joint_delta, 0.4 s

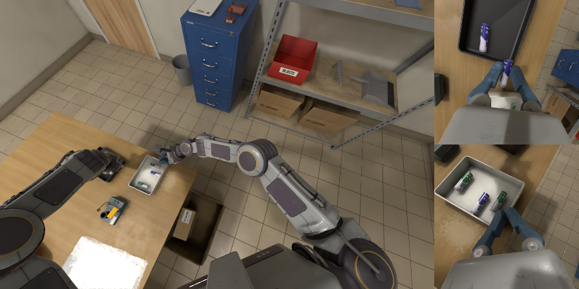R joints 90 -11 33 53 -17 -16 100, 478 143 40, 17 78 -60, 98 -5 21, 0. L joints 119 19 14 82 28 -13 21, 518 326 69, 33 19 -93, 71 -69 11, 12. Torso joints 436. Base. Camera 215 -19 675, 36 -13 -92, -34 -94 0

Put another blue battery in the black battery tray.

R493497497495503501498501 L406512466283449388431488 B500500500
